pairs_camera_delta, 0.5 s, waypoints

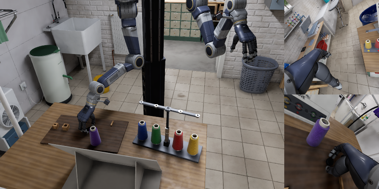R -300 192 1244, 4 82 57, -61 47 -64, 34, tips 15 22 124, 23 71 125, 6 72 125, -10 40 66, -22 39 60. L 463 -190 1052, 3 82 57, -26 -54 80, 96, tips 15 12 123, 21 -106 124, 4 -106 125, -13 -107 122, -28 -104 102. Base. Camera 1756, -4 -82 -57

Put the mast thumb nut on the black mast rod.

R: position x=+0 y=+1 z=+1 rotation rx=-0.1 ry=+0.0 rz=+0.1 grip=-12 thumb thumb_x=+0 thumb_y=+4 thumb_z=+0 index index_x=+0 index_y=-6 index_z=+0 middle middle_x=+0 middle_y=-8 middle_z=+0 ring ring_x=+0 ring_y=+0 ring_z=+0 little little_x=+0 little_y=+0 little_z=+0 | L: position x=+0 y=+0 z=+0 | base forward=+0 left=+0 turn_left=+0.0
